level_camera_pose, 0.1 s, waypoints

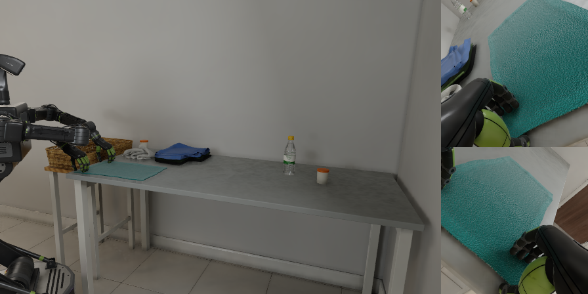R -751 499 1678, 3 100 7, 99 -2 -15, 47, tips 15 16 124, 21 77 125, 4 77 124, -12 78 122, -27 80 109. L -685 498 1864, 2 100 4, -97 1 25, 45, tips 15 -16 124, 21 -76 125, 4 -77 125, -12 -78 121, -27 -81 109. Base. Camera 1314, 0 21 98, 100 -2 0
R312625670503600507599498485047t500500500i500500500m500500500r500500500l500500500 L329625716502600504403501525045t500500500i500500500m500500500r500500500l500500500 B500500500

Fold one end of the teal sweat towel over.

R312626669502600507599499485048t500499500i499501500m500500502 L329626716501600504403500525047t500501500i500498500m500499500
